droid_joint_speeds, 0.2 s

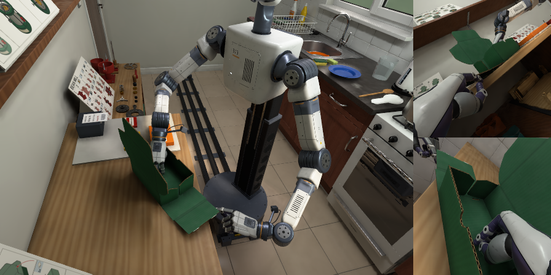R joints 42 27 -65 93 41 -49 11, 551 -9 866, 7 7 -100, 68 73 10, 0, tips 14 49 117, 23 45 124, 3 49 124, -12 51 122, -28 53 109. L joints 1 32 2 64 124 -70 -109, 483 314 810, 41 -59 -70, -39 58 -72, 0, tips 33 -78 94, 30 -109 121, 5 -40 64, -10 -37 59, -22 -38 54. Torso joints 781. Base. Camera 886 635 1654, -52 -57 -64, -77 64 5

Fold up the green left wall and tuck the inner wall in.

[0.00, 0.00, 0.00, -0.01, 0.01, 0.01, -0.01, 1.00, 0.000, 0.000, 0.000, 0.000, 0.000, 0.000, 0.000, 0.000, 0.000, 0.000, 0.000, 0.000, 0.000, 0.000, 0.000, 0.27, 0.22, -0.21, 0.28, -0.06, -0.18, 0.46, 1.00, 0.000, 0.000, 0.000, 0.000, 0.008, 0.006, 0.000, 0.000, 0.000, 0.000, 0.000, 0.000, 0.000, 0.000, 0.000, 0.000, 0.000, 0.000, 0.00]
